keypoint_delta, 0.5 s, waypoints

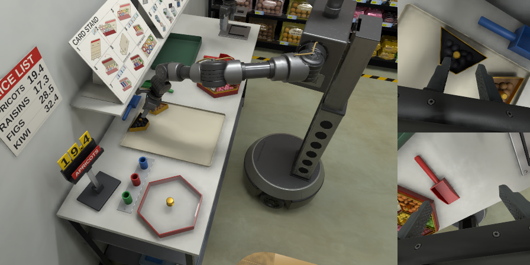R 163 982 1630, 0 100 0, 56 0 83, 110. L -275 1091 1015, -49 87 -1, -1 1 100, 42. Base. Camera 1186, 0 78 63, 100 1 0

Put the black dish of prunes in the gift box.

R500501501501499500501499500 L479541486498498500498498500 B500500500
